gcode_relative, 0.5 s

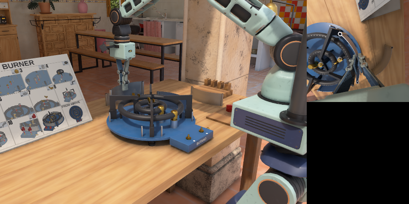R 592 232 137, 0 0 -100, 99 13 0, 3. Base. Camera -341 820 462, 73 -59 -34, -63 -78 0

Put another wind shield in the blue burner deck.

G91 G1 X0.0 Y-0.7 Z-10.9 A0.0 B0.0 C0.0 S0.0
